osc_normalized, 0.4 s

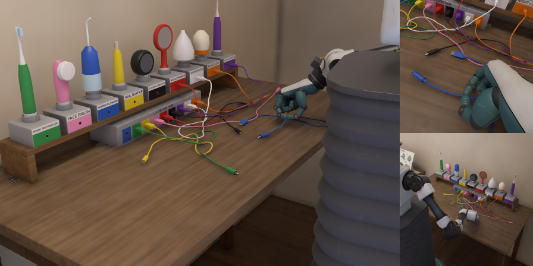R 347 -371 21, 8 40 -91, 98 -20 0, 0, tips 18 36 106, 19 50 108, 6 45 62, -10 43 56, -22 42 51. Base. Camera -22 953 533, 41 -83 -38, -90 -44 -1

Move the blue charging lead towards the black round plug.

[-0.004, -0.022, -0.083, 0.000, 0.000, 0.000, 1.00, -0.006, -0.075, 0.025, -0.019, 0.113, 0.031, 0.000, -0.002, 0.042, 0.001, -0.008, 0.021, 0.004, -0.013, 0.030, 0.000, 0.000, 0.000]
